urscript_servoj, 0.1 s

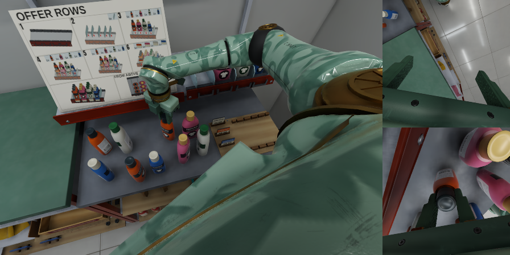R joints 71 45 -89 99 -136 93 103, 443 -224 939, -1 0 -100, -96 -26 1, 29. L joints 168 67 -131 108 -113 142 -173, 325 379 1350, 1 1 -100, -43 90 0, 110. Torso joints 429. Base. Head -41 56. Camera 91 -46 1454, 42 -36 -83, -66 -75 0
servoj([1.2376, 0.7830, -1.5578, 1.7295, -2.3725, 1.6251, 1.7966]) # right
rq_move(187) # right
servoj([2.9343, 1.1633, -2.2921, 1.8900, -1.9697, 2.4857, -3.0188]) # left
rq_move(0) # left
set_torso([0.429])
set_base([0.000, 0.000, 0.0000])
set_head([-0.7172, 0.9861])

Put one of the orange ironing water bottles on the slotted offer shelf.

servoj([1.2872, 0.8175, -1.5483, 1.7811, -2.3500, 1.6683, 1.7586]) # right
rq_move(255) # right
servoj([2.9363, 1.1643, -2.2924, 1.8916, -1.9702, 2.4872, -3.0188]) # left
set_base([0.000, 0.000, 0.0001])
